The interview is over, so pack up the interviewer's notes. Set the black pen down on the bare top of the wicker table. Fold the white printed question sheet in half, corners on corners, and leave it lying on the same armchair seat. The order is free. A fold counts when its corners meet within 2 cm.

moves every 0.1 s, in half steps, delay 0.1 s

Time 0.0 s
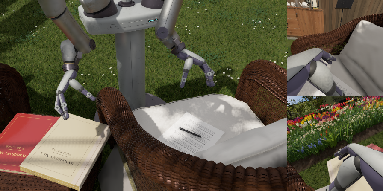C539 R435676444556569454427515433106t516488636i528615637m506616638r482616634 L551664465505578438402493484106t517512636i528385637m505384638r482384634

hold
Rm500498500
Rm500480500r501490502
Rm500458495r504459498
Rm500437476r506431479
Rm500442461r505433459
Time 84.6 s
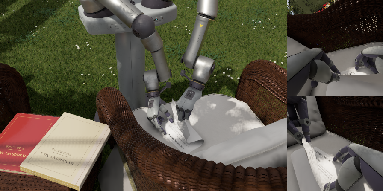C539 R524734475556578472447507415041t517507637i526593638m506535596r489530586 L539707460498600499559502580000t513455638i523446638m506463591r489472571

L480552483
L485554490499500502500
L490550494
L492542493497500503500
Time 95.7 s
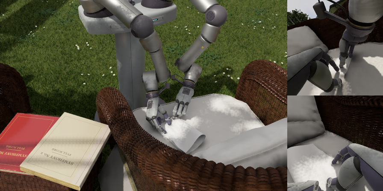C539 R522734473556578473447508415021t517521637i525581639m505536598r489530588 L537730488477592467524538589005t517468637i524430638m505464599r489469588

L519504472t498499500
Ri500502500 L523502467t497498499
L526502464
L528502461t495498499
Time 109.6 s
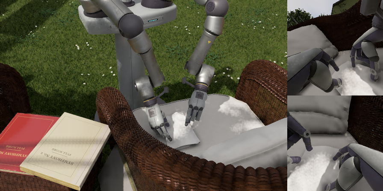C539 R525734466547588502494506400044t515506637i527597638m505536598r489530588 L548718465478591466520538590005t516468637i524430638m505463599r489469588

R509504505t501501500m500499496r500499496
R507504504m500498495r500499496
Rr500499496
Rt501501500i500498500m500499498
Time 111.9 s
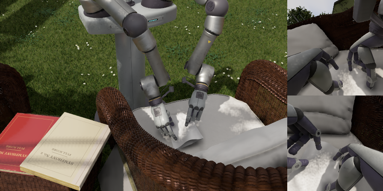C539 R530734467547588502494506400043t515506637i527596638m505535596r489530585 L548718466477592467518537591014t516474637i525424638m505463599r489469588

L509502505514484515500t500515500i501485500
Rr500500501 L508502507514484515500
L508502507514482517500
L508502507516482519500
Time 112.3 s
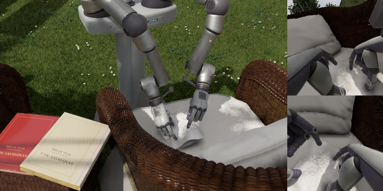C539 R530734467547588502494506400043t515506637i527596638m506535596r489530586 L550719467470592474502528596043t516493637i527404638m505463599r489469588

Rm500500501 L508504507515482516500
L508502507515482516500
L508502507515482516500
L508502507515482516500
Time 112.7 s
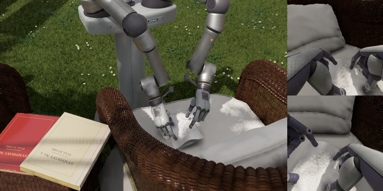C539 R530734467547588502494506400043t515506637i527596638m505535597r489530586 L551719469461590479485516598044t516494637i527404638m506463599r489469588

L509502505514482517500
L510504506514484517500
L509506508515484516500
L508512507514484515500
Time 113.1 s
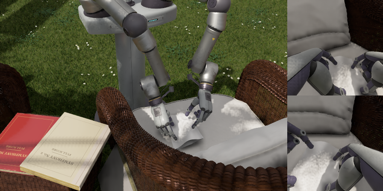C539 R530734467547588502494506400043t515506637i527596638m506535597r489530586 L552720470453586483473504596044t516494637i527404638m506463599r489469588

L503528503509490511500
L500546503505496504500
L499550502
L500544500
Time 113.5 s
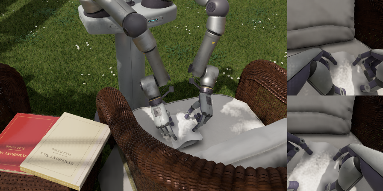C539 R530734467547588502494506400043t515506637i527596638m505535597r489530586 L553727471447584485465495594044t516494637i527403638m505463599r489469588

L500530500
L500518500
R502498504
R500490503500498500500 L500504500
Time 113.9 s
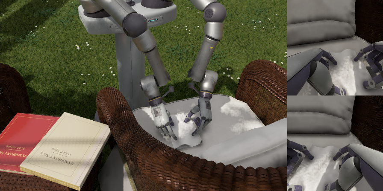C539 R530734467547588502494506400043t515506637i527596638m505535597r489530586 L553733471448584485465495594045t516494637i527404638m506463599r489469588

R496492499500494500500 Li500500501
R488496495500492500500
R485498495500490500500i500499500
R485498493498490499500t500501500 Li500501500
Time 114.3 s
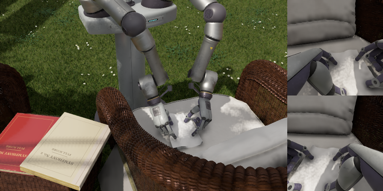C539 R529733467547588505499506400041t516507637i526594638m505535597r489530586 L553733471448584485465495594045t517495637i527403639m505463599r489469588

R485500493500490500500 Lt499499500i500499500m500501499r500500499
R485500493500490500500 Lm500501498r500500498
R488500495500490500500t500501500 Lm500501497r500501498
R490500496500492500500 Lr500501498
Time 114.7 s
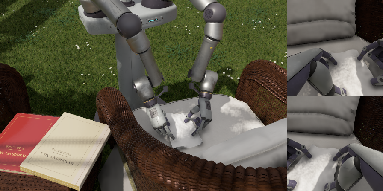C539 R526732466546588508506506400040t516508637i526594638m506535597r489530586 L553733471448584485465495594045t517494637i527403639m505464598r489469588

hold
R498500499i500499500
Lr500500499
hold
Rt500501500
R496506499
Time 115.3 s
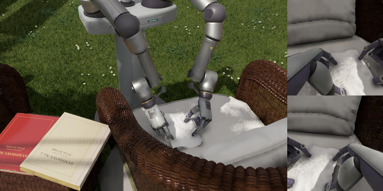C539 R525732465546588509509506401040t516508637i526593638m506535597r489530586 L553733471448584485465495594044t517494637i527403639m506465596r489470585

R493512499
R500510500
R509506502
R515504505
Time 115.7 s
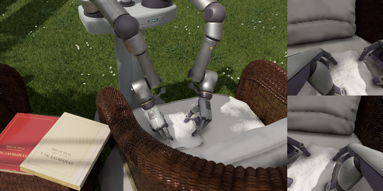C539 R524734465546588509509506401039t517508637i526593638m505535597r489530586 L553733471448584485465495594044t517494637i527403639m506465596r489470585

R517504504
R516504506
R513504506t502501500
Ri500499500
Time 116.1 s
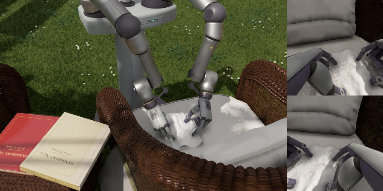C539 R527734465546588510509506401039t514509637i526593638m505535597r489530586 L553733471448584485465495594044t517494637i527403639m505465596r489470585

hold
hold
Rt502501500
hold
hold
L498502499
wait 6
L500488500
L496472499
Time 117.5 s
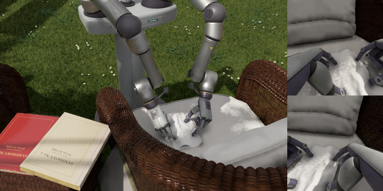C539 R528734465546588510509506401038t515509636i526593638m505535597r489530586 L553733471448584485465495594044t517494637i527403639m506465596r489470585

R503504503 L481464494t500499500
L465464491
R503504503 L463476491
L471490494i500498500m500499503r500499503
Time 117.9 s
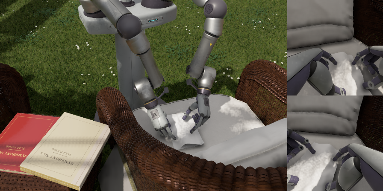C539 R528734465546588510509506401038t515509636i526593638m506535597r489530586 L551727471448584485465495594044t516494637i527403639m506465596r489470585

L484498497i500499500m500500501r500500502
Lr500500501
L501500498m500500498r500500499
hold
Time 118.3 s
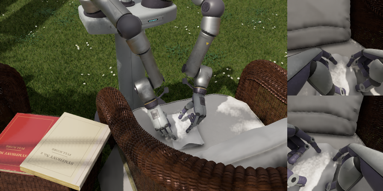C539 R528734465546588509509506401038t515509636i526593638m505535597r489530586 L545725470448584485465495594044t516493637i527401639m506464597r489470587

R500500500 L500500500m500500499r500500499
Lr500500499
Ri500499500
hold
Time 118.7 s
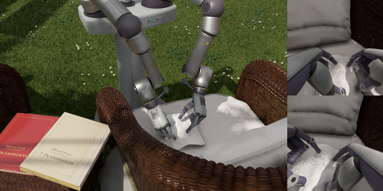C539 R528734465546588510509506401038t516509636i526592638m506535597r489530586 L545725469448584485465495594044t516493637i527402639m505464596r489470586

hold
L491502498500502500500
L480506496500506500500
L468512491500508500500
L464518490500510500500
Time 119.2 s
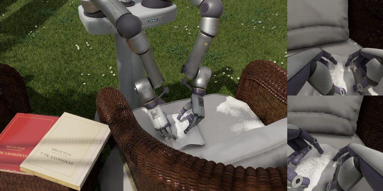C539 R528734465546588510509506401038t516509636i526592638m506535597r489530586 L543726469447584486468495595044t516493637i527402639m505464596r489470585

L481526494
L503530500500502500500
L519522506
Ri500499500 L529508506t500499500
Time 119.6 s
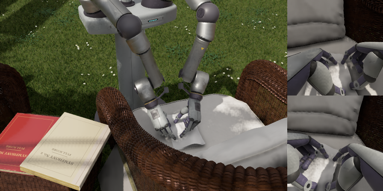C539 R528734465546588510510506401038t516509636i526592638m506535597r489530586 L540731468447584489472495596044t517493637i527402639m506464596r489470585

L532502506500500500500
L532500506
R500502500 L532500509
L532500509
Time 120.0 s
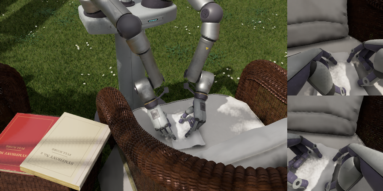C539 R528734465546588510510506401038t517509636i526592638m505535597r489530586 L546732469447584489472495596043t517492637i527402639m506464596r489470585

R500502500 L530500508
L532500506500502500500
L532500506
L532500506
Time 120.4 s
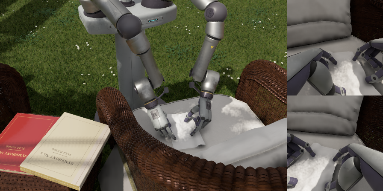C539 R528734465546588510509506401038t517509636i526592638m505535597r489530586 L553732471447584489473495596043t517492637i527401639m506464596r489470585

L528500508
L522500506
L513502503
hold
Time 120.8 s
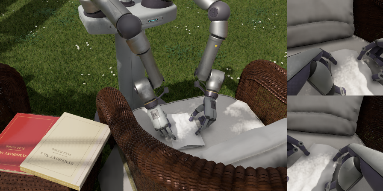C539 R528734465546588510509506401038t517509636i526592638m506535597r489530586 L558732473447584489473495596043t517492637i527401639m505464596r489470585

hold
hold
hold
hold
hold
hold
hold
R500504500
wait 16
R502504501
hold
hold
hold
hold
R500490500
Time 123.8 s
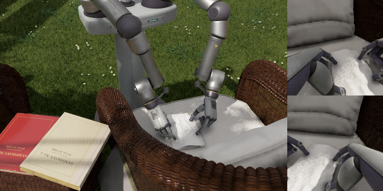C539 R528734465546588509509506401038t517509636i526592638m506535597r489530586 L559732473447584489473495596043t517492637i527401639m505464596r489470585

R500474503
R497462513t500502500i500499500
R492458525t500499500i500502500m500501502r500501502
R491472529t500496500i501505500
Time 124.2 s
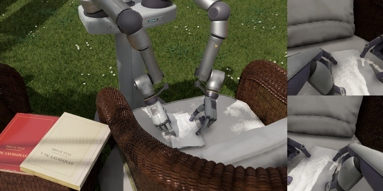C539 R527728467546588509509506401037t517510636i526591638m505535597r489530587 L559732473447584489473495596043t517492637i527401639m505464596r489470585

R492486528
R496496517
hold
hold
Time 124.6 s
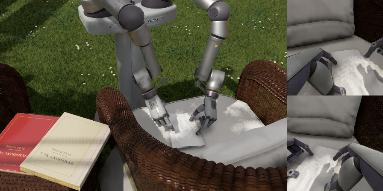C539 R526725472546588509509506401043t517507637i527596638m506536599r489531588 L559732473447584489473495596043t517492637i527401639m506464596r489470585

R500500500
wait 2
R500500503500502500500
R503500505500506500500
R505502510500512500500
R506504511500514500500
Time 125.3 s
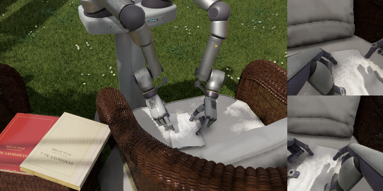C539 R526725473546588509507506400043t517506636i527596638m506536599r489531588 L559732473447584489473495596043t517492637i527401639m506464596r489470585

R508504515500516500500
R507504517500516500500
R504510514500514500500
R501516511500510500500
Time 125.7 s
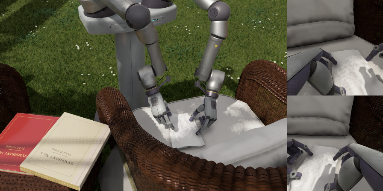C539 R527726476547588502495506400043t517506636i527596638m505536599r489531588 L559732473447584489473495596043t517492637i527401639m506464596r489470585

R498522509
R495526506500502500500
R496524505
R496520505
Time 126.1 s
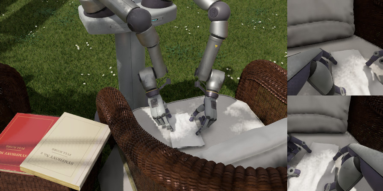C539 R527731477547588501491506401043t517506636i527596638m505536599r489531588 L559732473447584489473495596043t517492637i527401639m506464596r489470585

R497516500
R497512500
R499506502
hold
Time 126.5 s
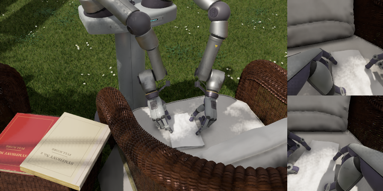C539 R526734478547588501491506401044t517506636i527596638m505536599r489531588 L559732473447584489473495596043t517492637i527401639m505464596r489470585

hold
Rt499499500
hold
Ri500500501
Rt498499501
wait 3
R499492502 L500490500
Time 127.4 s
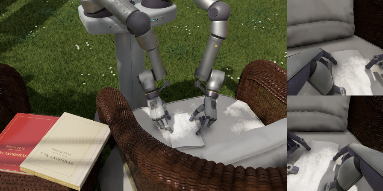C539 R526734478547588501491505401043t517506638i527596639m505536599r489531588 L559732473447584489473495596043t517492637i527401639m506464596r489470585

R500478500t498499499i500501499 L500480500
R500464497t499499499 L501468496
R497456495t501500499 L501464493
R495462488t501500500 L502468489
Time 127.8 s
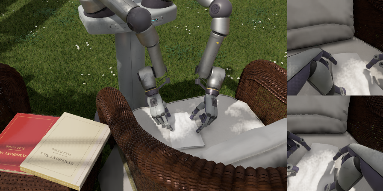C539 R526728477547588501491506401045t515505637i527597638m505536599r489531588 L559727472447584489473495596043t517492637i527401639m505464596r489470585

L501486493t500501500
R498498496
R500500500i500499500
hold
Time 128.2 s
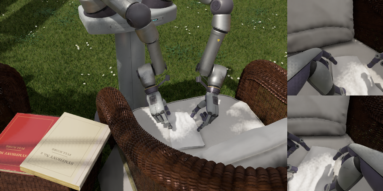C539 R525725476547588501491506401045t516505637i527597638m506536599r489531588 L559724471447584489473495596044t517493637i527401639m506464596r489470585

R500500500 L500500500i500498500m500499503r500500503
R496498505 L498500499498502499500t500494500i500504500
R488496511 L497498497498506496500t500489500i499509499
R478490523 L492498493494510492500t500489500
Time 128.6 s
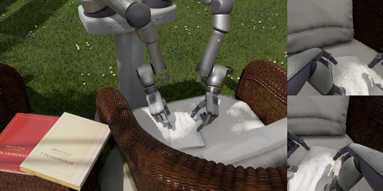C539 R525724477547588501491506401044t516505637i527596638m506536599r489531588 L559724471447584489474496596041t517490637i527403639m506464598r489470588

R468486533 L491496489491516489500t500490500i499510500
R471486533 L486494488489522485500t500491500i499512500
R479490524 L485494484487526481500t500492500i499512500
R488496514 L483494483486526480500t500501500i500502500
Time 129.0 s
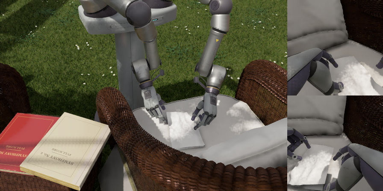C539 R519722482547588501491506401044t516505637i527596638m505536599r489531588 L557723469453588490485503599023t517479637i526415638m506463599r489470588

L483494486486526480500t500496499i500505499m500501497r500500497
R500500500 L483494486487528481500t500499500i500503500m500501500r500499500
L483494486486526483500t500498500
L483494486484526481500t500501500i500499500m500499502
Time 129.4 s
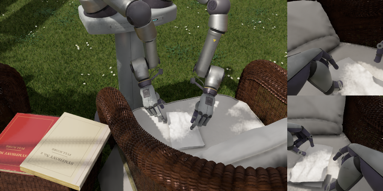C539 R518721484547588501491506401044t516505637i527596638m505536599r489531588 L554722465466593489509515598014t517474637i525423638m505464598r489469587

L483496486486526480500t500499500i500501500m500499500
L483496486487528481500t500494499i499506499m500500498r500501498
L485494487487528481500t500501500i500499500m500500499r500501500
L486494485486526483500t500501500i500499500m500500501r500500501
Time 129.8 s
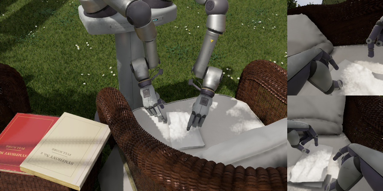C539 R518721484547588501491506401044t516505637i527596638m506536599r489531588 L551721462478596485532522592011t517472636i525426638m506464597r489469587

L483496486486526483500
L482498487487526481500m500500501
L483500486487524481500
L486504485486524483500
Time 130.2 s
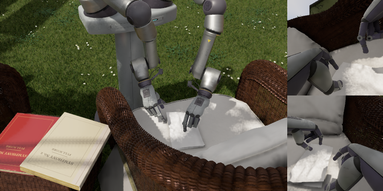C539 R518721484547588501491506401044t516505637i527596638m505536599r489531588 L547720458488597478553525581014t517474637i525424638m506464599r489469588

L485506487488524484500
L482506487489522485500
L483508486488522484500
L486508485488522484500
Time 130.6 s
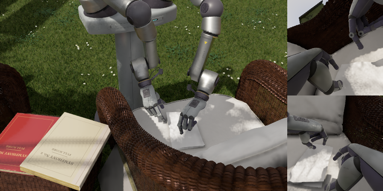C539 R518721484547588501491506401044t516505637i527596638m505536599r489531588 L544721455496596471569524568014t517474637i525424638m505464599r489469588

L485510487489522485500
L485508487489522485500
L486508485488522484500
L485510487488522484500
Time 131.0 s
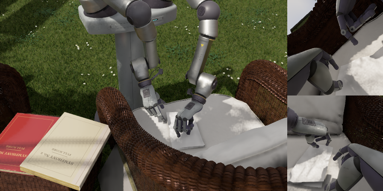C539 R518721484547588501491506401044t516505637i527596638m505536599r489531588 L541723451502593463582520554014t517474637i525424638m506464599r489469588

L485510487489522485500
L485508487489522485500
L485510487488520484500
L486510485488520484500
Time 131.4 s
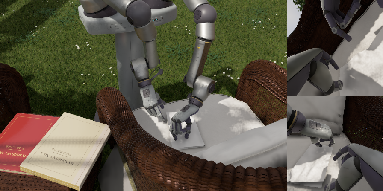C539 R518721484547588501491506401044t516505637i527596638m505536599r489531588 L538725448506589454592514537014t517474637i525424638m505464599r489469588

L488510487489520485500
L492506491492516488500
L494504495495510493500
L495502496497506497500
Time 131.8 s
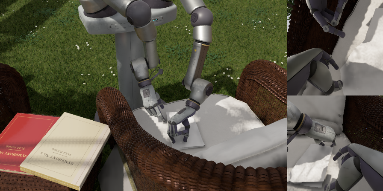C539 R518721484547588501491506401044t516505637i527596638m506536599r489531588 L536726445508585448597507525014t517474637i525424638m505464599r489469588

hold
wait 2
L500502500
L501508498500498503500
L501512498500496506500
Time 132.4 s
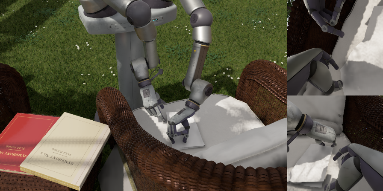C539 R518721484547588501491506401044t516505637i527596638m506536599r489531588 L535727445508584446597506523014t517474637i525424638m506464599r489469588

L501512498
L501512498
L501510498499500502500
L500512500500498503500
